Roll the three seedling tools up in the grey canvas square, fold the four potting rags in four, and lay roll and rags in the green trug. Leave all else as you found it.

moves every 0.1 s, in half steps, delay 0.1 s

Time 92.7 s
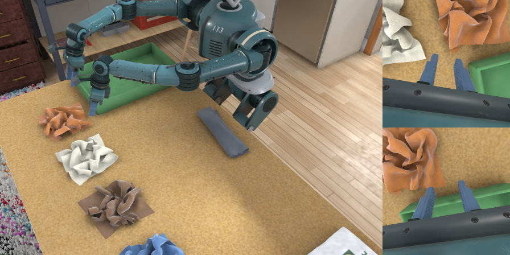C543 R375722552471594483449500586043e432675625 L402729517464593494484500599030e496678507

hold
R501500498500500500497 L500500500500500500500
L500500500
R500500500500500500497
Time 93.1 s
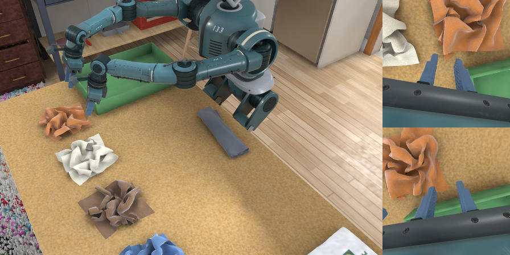C543 R375722552470594483450500587037e432675625 L401729518463593493483500598030e496678507

R501504498500498500495 L499502497
R505528491503500495500 L497520494499504502500
R508552482505500491500 L495538493500506504500
R510560478506500490500 L494544490500508504500
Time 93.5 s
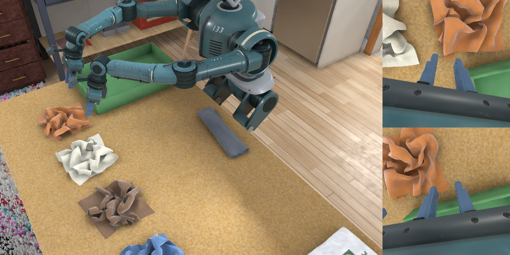C543 R376724551472595484450500587032e432676623 L401731517463593494484500599030e496679507

R510554483506500490500 L494540490500508504500
R509548489506500490500 L495534493500508504500
R506542494506500490500 L496530495500506504500
R502534497 L497524498500504504500
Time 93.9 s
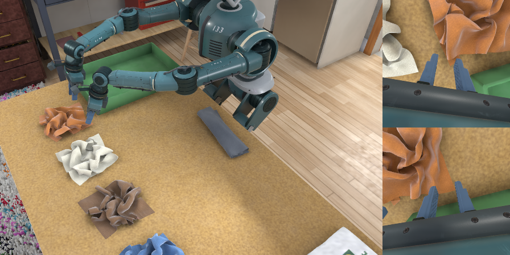C543 R378738547481597489450500587032e436683611 L400740515459591496490500600030e497685505

R501530498 L500522500
R502528501 L500520500
R502524501 L497518501
R501520503 L497514501
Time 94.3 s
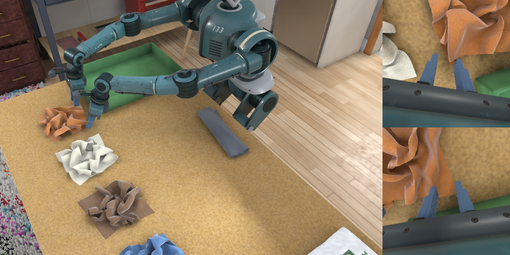C543 R378744547482598490450500587032e436686610 L399745515458590496491500600030e497687506

R501514503 L499510502
hold
L500502500
hold
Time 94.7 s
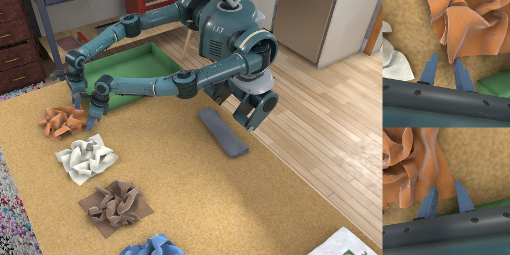C543 R378747547482598490450500587032e436686611 L399747515457590496491500600030e497688506

R500502500
R500502500500500500497
R501502498500500500508
R500502500500500500497
hold
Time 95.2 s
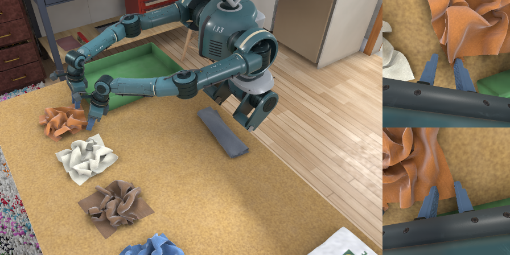C543 R378747547482598489450500587030e436687611 L399747515457590496491500600030e497688506

hold
R500502500500500500497
hold
R500502500500500500497
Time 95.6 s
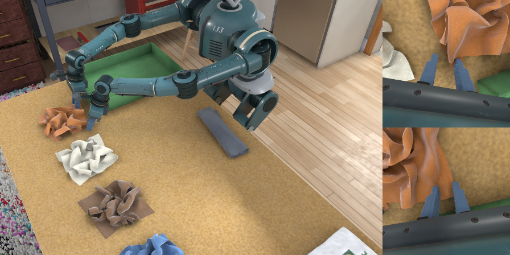C543 R378747547482598489450500587024e436687611 L399747515457590496491500600030e497688506

hold
R500502500500500500497
hold
R501502498500500500497
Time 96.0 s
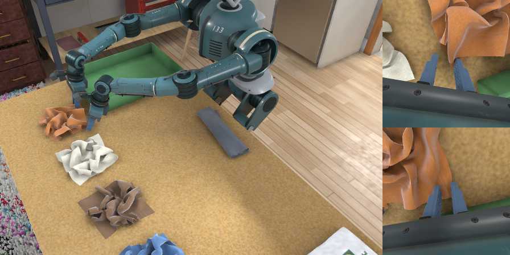C543 R378746547482598489450500587018e436687611 L399747515457590496491500600030e497688506

hold
R501502498500500500497
hold
R501502498500498500497
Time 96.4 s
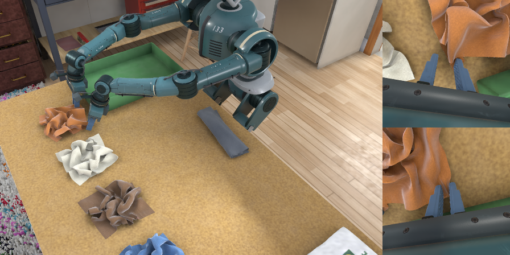C543 R378746547482598490451500587013e436686611 L399747515457590496491500600030e497688506

hold
R500502500500500500497
hold
R497502501500500500497
